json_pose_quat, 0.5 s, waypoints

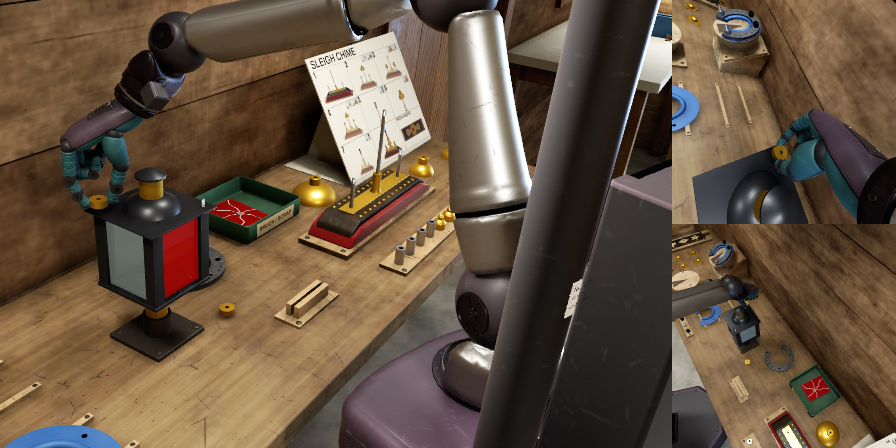R 545 266 234, -1 0 -100, 49 87 0, 9, tips 10 29 125, 20 62 125, 7 45 70, -10 42 61, -21 40 56. Camera -295 596 665, 65 -60 -46, -64 -76 8
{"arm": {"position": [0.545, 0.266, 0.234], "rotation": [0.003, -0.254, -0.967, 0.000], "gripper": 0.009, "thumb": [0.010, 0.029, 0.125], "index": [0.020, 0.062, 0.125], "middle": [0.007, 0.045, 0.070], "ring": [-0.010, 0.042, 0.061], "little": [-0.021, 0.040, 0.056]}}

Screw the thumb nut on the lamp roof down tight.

{"arm": {"position": [0.545, 0.265, 0.234], "gripper": 0.016, "thumb": [0.016, 0.025, 0.125], "index": [0.016, 0.067, 0.125], "middle": [0.007, 0.045, 0.069]}}
